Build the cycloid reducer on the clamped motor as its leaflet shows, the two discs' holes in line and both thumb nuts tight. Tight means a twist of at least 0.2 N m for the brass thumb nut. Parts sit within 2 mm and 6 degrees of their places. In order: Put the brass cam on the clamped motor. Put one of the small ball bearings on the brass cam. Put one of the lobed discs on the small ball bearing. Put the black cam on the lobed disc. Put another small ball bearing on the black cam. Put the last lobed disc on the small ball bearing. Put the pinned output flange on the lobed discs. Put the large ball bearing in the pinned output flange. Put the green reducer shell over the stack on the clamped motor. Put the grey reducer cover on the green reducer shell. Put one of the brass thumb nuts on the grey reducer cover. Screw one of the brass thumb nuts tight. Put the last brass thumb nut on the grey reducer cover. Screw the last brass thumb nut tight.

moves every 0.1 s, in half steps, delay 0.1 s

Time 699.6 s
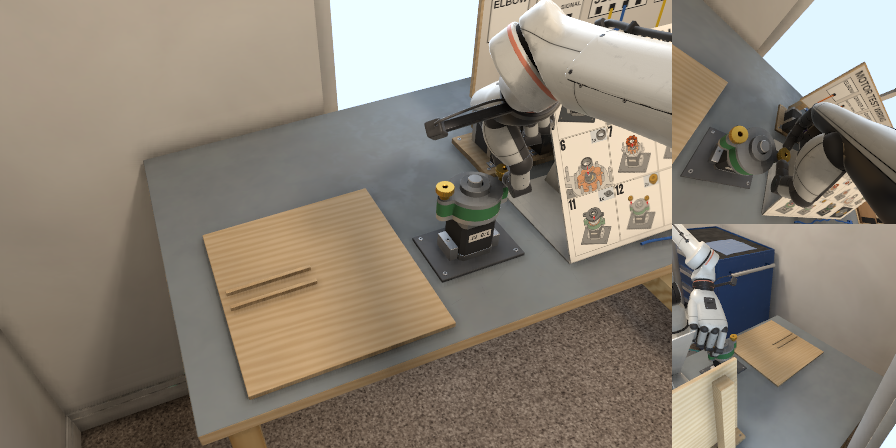C542 R551629412524597500500500600008t524546655i525587656m509563589r486560580l469560572e574548283

R500498500499588497500m500500502r500500501
R500498500499568497500t500501500i500499500m500500501
R500498500499532497500t499500500i500500501m500500499r500500499l500500499
Rt500499500i500501500
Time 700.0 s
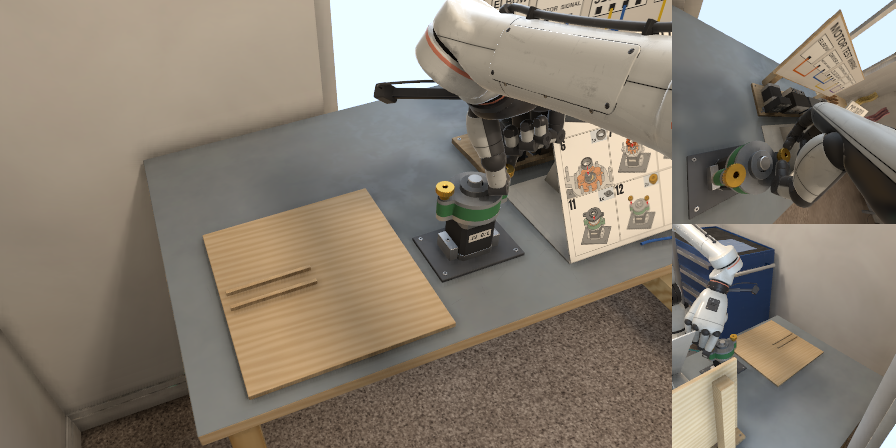C542 R551629411522597488547500588009t524545655i525587656m509563591r486560581l469559573e569549294

R500498500t501498500i500502500r500500499
Rt501498500i500503500
Rt501498500
hold
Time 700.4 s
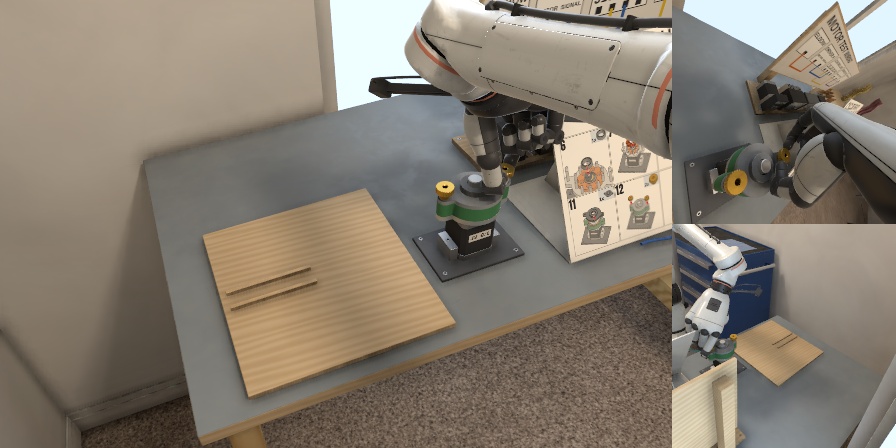C542 R551629411522597487550500586012t524543655i525590656m509563589r486560580l468559572e568550296

Rm500499506r500500504l501499502
Ri499501500m500499508r500498505l502497508
R500500500500472500500m500500509r500496507l501499506
R500500500500432500500m500500509r500498508l500499503
